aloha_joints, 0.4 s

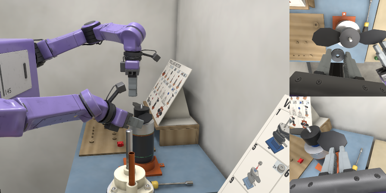R joints 83 55 81 120 -141 -33 -115, 550 -49 234, 65 60 -47, 68 -73 0, 12. L joints 113 27 74 88 78 106 24, 524 89 306, -1 1 -100, 1 -100 -1, 33. Torso joints 747. Base. Camera 598 -827 535, -3 97 -26, 100 3 0
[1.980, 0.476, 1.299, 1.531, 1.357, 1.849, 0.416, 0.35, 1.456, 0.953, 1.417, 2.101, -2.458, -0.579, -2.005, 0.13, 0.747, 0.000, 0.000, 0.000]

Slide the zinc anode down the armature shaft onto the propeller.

[1.937, 0.374, 1.306, 1.419, 1.357, 1.822, 0.422, 0.27, 1.456, 0.953, 1.417, 2.101, -2.458, -0.578, -2.006, 0.13, 0.747, 0.000, 0.000, 0.000]
